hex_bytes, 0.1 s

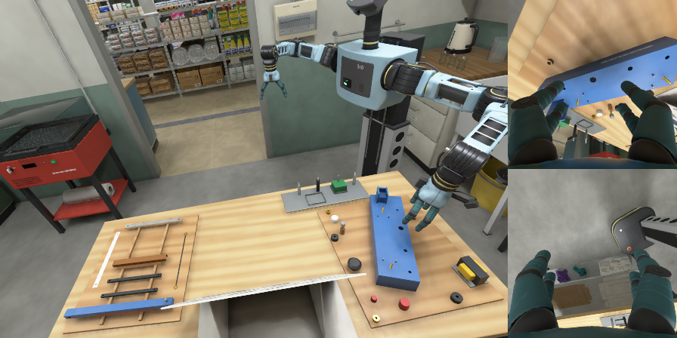R 32 531 1365, 0 100 0, 99 0 -12, 112, tips 19 -66 131, 19 66 131, -19 66 131, -19 -66 131. L 397 624 529, -20 97 16, -60 1 -80, 78, tips 19 47 131, 19 -47 131, -19 -47 131, -19 47 131. Base. Camera 770, -9 60 80, 99 14 0

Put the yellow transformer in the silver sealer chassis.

8008008008008008000008008008008008008008008008008008008008DC87181C7C07CE6BF4C6800800800800800800800800800800800800800800800
